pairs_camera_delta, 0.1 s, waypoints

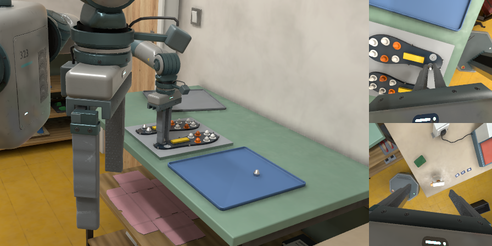R -105 82 534, -7 93 36, -5 35 -93, 128. L -74 52 1428, -7 93 36, -57 26 -78, 17. Base. Camera 595, 7 -93 -36

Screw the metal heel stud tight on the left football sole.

R: position x=+0 y=+0 z=+0 | L: position x=+0 y=+0 z=+0 rotation rx=-0.5 ry=+6.5 rz=+2.5 grip=-17 | base forward=+0 left=+0 turn_left=+0.0
